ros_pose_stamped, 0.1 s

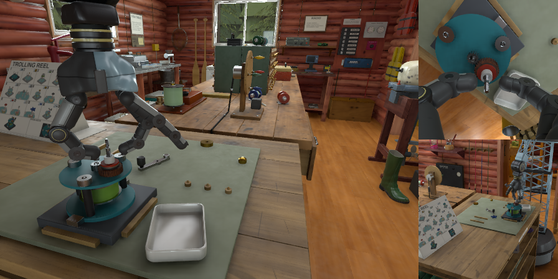R 815 21 1038, 0 -1 -100, -78 -63 1, 29, tips 0 -27 158, 30 125 157, 0 25 160, -30 124 157. Camera 551 377 1223, 21 -91 -35, -97 -23 1
pose: {position: {x: 0.8152, y: 0.0205, z: 1.0375}, orientation: {x: 0.902, y: -0.431, z: 0.001, w: 0.004}}
gripper: {position: 0.0290}
thumb: {thumb_x: 0.0000, thumb_y: -0.0272, thumb_z: 0.1583}
index: {index_x: 0.0303, index_y: 0.1247, index_z: 0.1568}
middle: {middle_x: 0.0000, middle_y: 0.0251, middle_z: 0.1598}
ring: {ring_x: -0.0303, ring_y: 0.1243, ring_z: 0.1567}

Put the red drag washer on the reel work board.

pose: {position: {x: 0.8154, y: 0.0206, z: 1.0333}, orientation: {x: 0.902, y: -0.431, z: 0.001, w: 0.004}}
gripper: {position: 0.0291}
thumb: {thumb_x: 0.0000, thumb_y: -0.0271, thumb_z: 0.1584}
index: {index_x: 0.0303, index_y: 0.1255, index_z: 0.1567}
middle: {middle_x: 0.0000, middle_y: 0.0254, middle_z: 0.1599}
ring: {ring_x: -0.0303, ring_y: 0.1243, ring_z: 0.1566}
